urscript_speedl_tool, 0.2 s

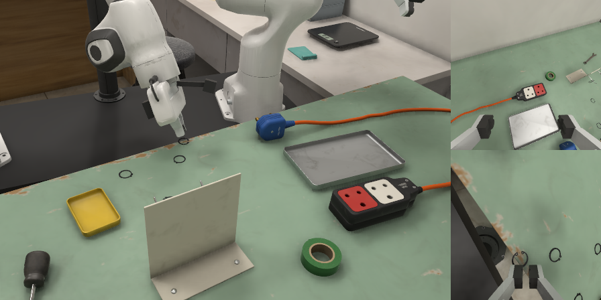R -73 511 757, 38 86 -33, -3 -35 -94, 7. L 343 209 675, 1 67 -74, -99 -8 -9, 80. Camera 1362, 3 60 80, 100 -5 0

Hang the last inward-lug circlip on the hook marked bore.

speedl(in_tool([0.001, -0.001, 0.000, -0.03, -0.01, -0.06]), a=5) # right
rq_move(227) # right
speedl(in_tool([0.001, -0.001, 0.000, 0.00, 0.00, 0.00]), a=5) # left
rq_move(0) # left
